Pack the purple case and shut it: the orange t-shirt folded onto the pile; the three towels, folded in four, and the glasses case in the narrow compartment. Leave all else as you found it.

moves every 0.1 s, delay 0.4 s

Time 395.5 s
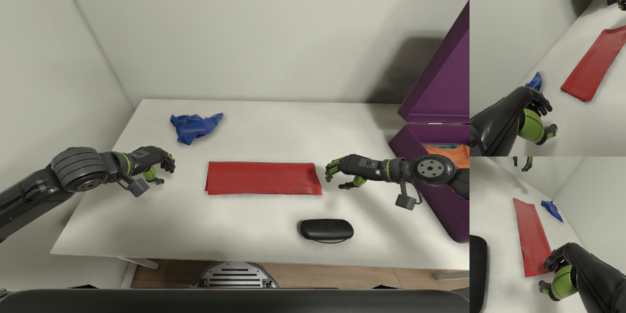C552 R583627324489599509425486564026t515527624i521567626m504568625r487568621l472569609e636554242 L450612323505599510457511410026t515474624i521433625m504433625r488432622l473430609e375582254 E500552

R491496504500497499500t500480500i500520500m500517501r501517500l499520500e497527500
R485494506499494498500t500479500i500520500m500518501r501516501l500520499e497524507
R480491508499492498500m500514500r500514500l501512498
R476490509498490498500
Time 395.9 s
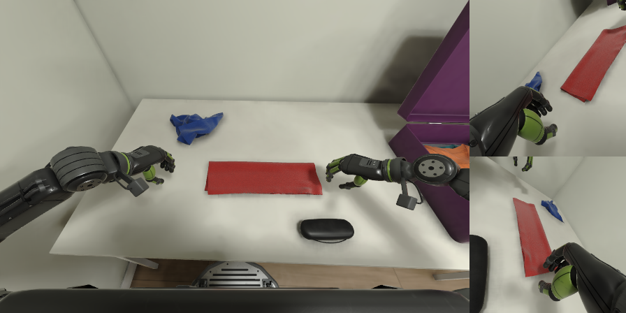C552 R584627323490599509425486565026t515527624i521567626m504568625r487568621l472569609e636556240 L450611323505599510457511410026t515474624i521433625m504433625r488432622l473430609e375582254 E500552

R472489511498488497500
R471489511499488496500
R470491510499488496500l500499500
R470494510498488497500
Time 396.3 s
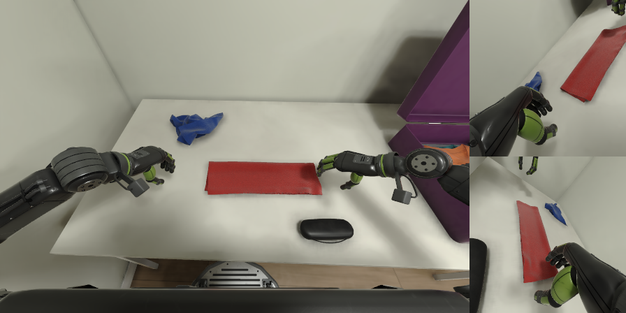C552 R580625325490599508421488560063t515508625i521587626m504585626r488584622l471590609e634569243 L450612323504599510457511410026t515474624i521433625m504433625r488432622l473430609e375582254 E500552

R470497509498488498500l500501500
R469499508499489499500l500501500
R468501508500491499500
R466502508501491500500
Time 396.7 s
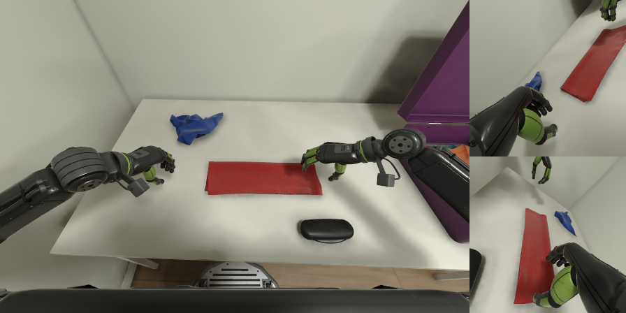C552 R568621329494600504411493546070t515504624i521589626m504590625r487590622l472591608e627583255 L450612323504599510457511410026t515474624i521433625m504433625r488432622l473430609e375582254 E500552

R466504508501491500500
R466506507500491500500
R468507506500491500500
R470509505500491500500
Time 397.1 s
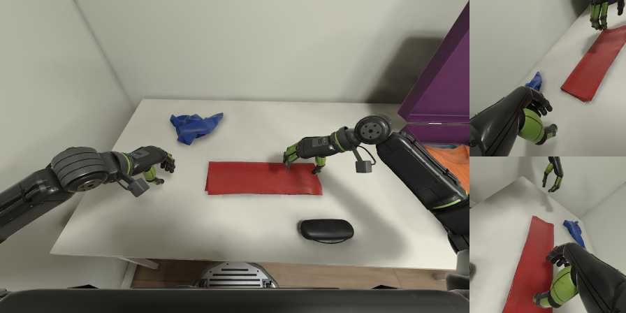C552 R553621333497600500404497528070t515504624i521589626m504590625r487590622l472591608e618591269 L450612323504599510457511410026t515474624i521433625m504433625r488432622l473430609e375582254 E500552

R474510504500491501500
R479512503501492501500
R484515502501495500500
R489517501500497500500
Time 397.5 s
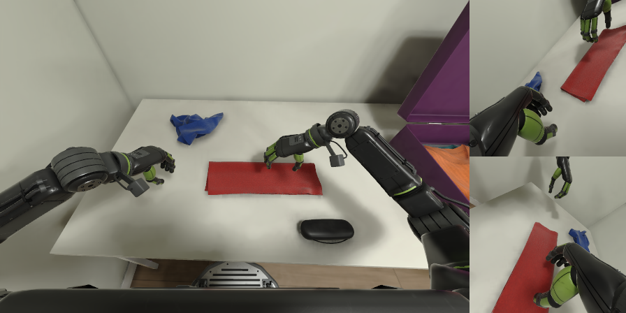C552 R539624337497600500401497515070t515504624i521589626m504590625r487590622l472591608e608595279 L450612323505599509457511410026t515474624i521433625m504433625r488432622l473430609e375582254 E500552

R493516500
R496512499
R499507499
hold
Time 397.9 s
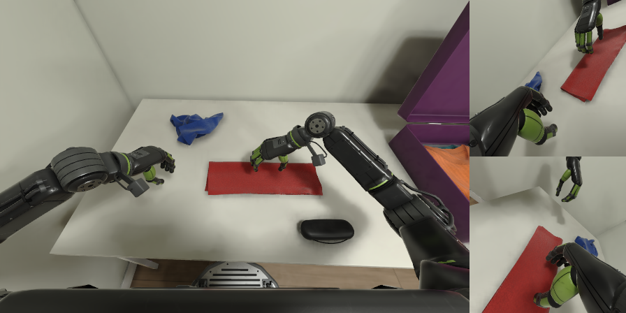C552 R530629338497600500400497504070t515504624i521589626m504590625r487590622l472591608e601598284 L450612323505599509457511410026t515474624i521433625m504433625r488432622l473430609e375582254 E500552

hold
hold
hold
hold
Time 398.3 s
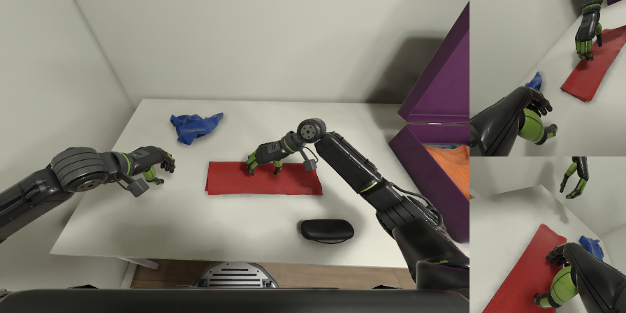C552 R527635338497600500400497503070t515504624i521589626m504590625r487590622l472591608e599601284 L450612323505599509457511410026t515474624i521433625m504433625r488432622l473430609e375582254 E500552

R501498499
hold
hold
R501499499
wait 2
R500502499
R500505500
R500508500
R501509500
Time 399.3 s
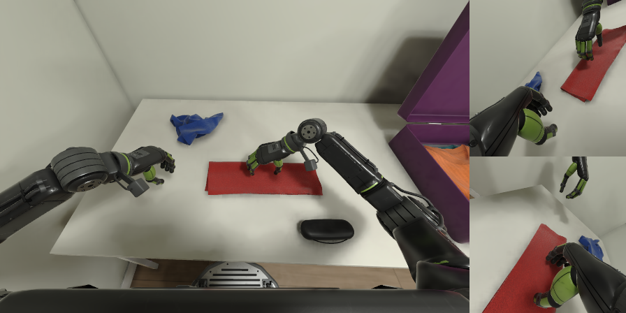C552 R528635338497600500400497503070t515504624i521589626m504590625r487590622l472591608e599601284 L450612323505599509457511410026t515474624i521433625m504433625r488432622l473430609e375582254 E500552

R501511500
R500511500
R500510499
R501508499
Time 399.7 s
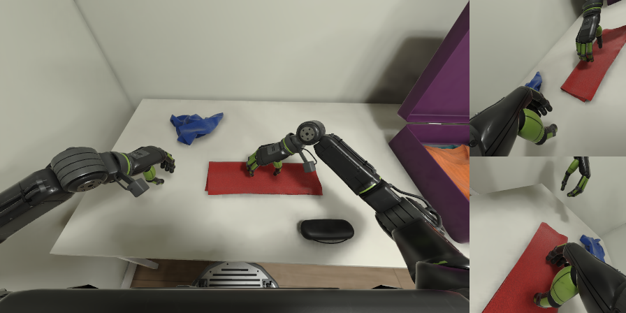C552 R527638339497600500400497503070t515504624i521589626m504590625r487590622l472591608e598601284 L450612323505599509457511410026t515474624i521433625m504433625r488432622l473430609e375582254 E500552

R501507499
R501506499
Rt500501500i500501500
hold
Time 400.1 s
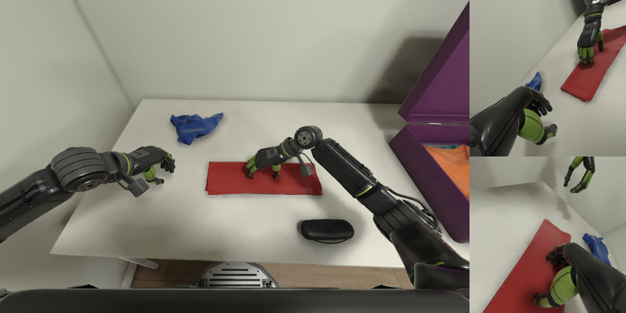C552 R527643339496600500400496503070t515504624i521589626m504590625r487590622l472591608e598603283 L450612323505599509457511410026t515474624i521433625m504433625r488432622l473430609e375582254 E500552

hold
Rt500506500i500496500m500495500r500495500l500493501
hold
Ri500496500m500495500r500495500l500494500
Rt500506500i500495500m500495500r500495500l500496500
R501505499t500507500m500495500r500495500l500495500
